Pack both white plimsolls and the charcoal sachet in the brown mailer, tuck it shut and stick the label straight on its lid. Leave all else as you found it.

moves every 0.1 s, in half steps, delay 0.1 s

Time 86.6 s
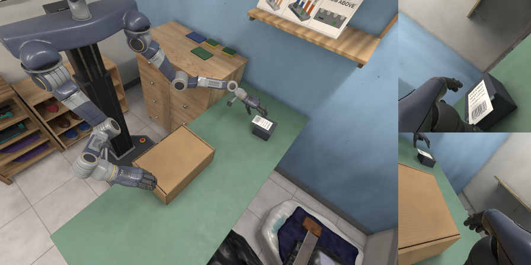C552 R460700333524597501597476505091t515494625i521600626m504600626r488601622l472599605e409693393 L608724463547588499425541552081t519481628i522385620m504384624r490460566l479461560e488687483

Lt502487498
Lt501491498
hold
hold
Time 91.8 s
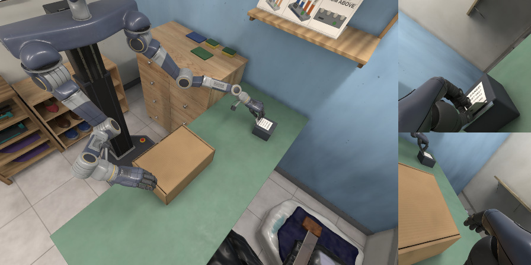C552 R460700333524597501597476505090t516495625i521599626m504599626r488600622l472598606e409693393 L614727460547588499424541551000t515457624i524445626m506446625r490460565l479461559e495680482

Rt499504500i500497500m500496500r500495500l500497501 L500476497t502481492r500500497l501500497
Rt500504500i500497500m500496500l500493502 L501470496r500500497
Ri500497500m500496500r500495500l500490502 L506462492498500496500r500500497l500500498
Rt500503500i500497500m500496500r500495500l500492501 L511456491495500493500r500500497l500500498
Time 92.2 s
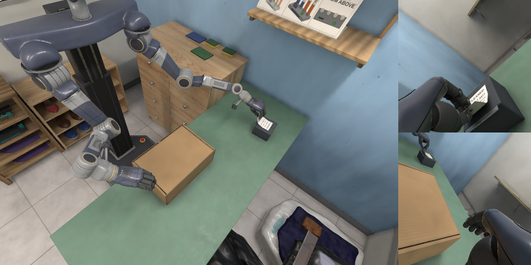C552 R460700333524597501597476505079t515501625i521594626m504594626r488594622l472591608e409693393 L614723459547588499424541551000t515456624i523446625m506446625r490460561l479461555e495680482

Rt500503500i500497500m500495500r500495500l500495500 L515446489494500492500
Rt500503500i500497500m500495500r500495500l500496500 L513436488493500489500m499509496r500499498l500499498
Rt500503500i500497500m500495500r500495500l500496500 L507428485493500489500
Rt500503500i500497500m500495500r500495500l500495500 L497424482493500489500
